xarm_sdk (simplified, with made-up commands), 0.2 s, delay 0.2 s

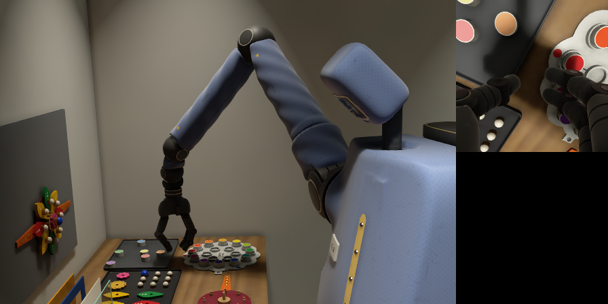R 460 -782 65, 0 -1 -100, -97 -24 0, 30, tips 0 -27 177, 15 26 178, -15 26 178. Base. Camera 523 941 707, -15 -97 -18, -99 15 -4
arm.set_servo_cartesian([459.7, -782.2, 64.7, 179.9, -0.3, -76.1])
arm.set_gripper_position(169)
arm.move_thumb(0.0, -27.0, 176.9)
arm.move_index(15.2, 25.8, 178.1)
arm.move_middle(-15.2, 25.8, 178.1)
base.move(0.0, 0.0, 0.0)

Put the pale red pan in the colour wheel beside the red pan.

arm.set_servo_cartesian([554.9, -810.9, 56.4, 180.0, -0.4, -76.1])
arm.move_thumb(0.0, -27.2, 176.9)
arm.move_index(15.2, 26.3, 178.1)
arm.move_middle(-15.2, 26.1, 178.1)
base.move(-0.1, 0.0, 0.0)
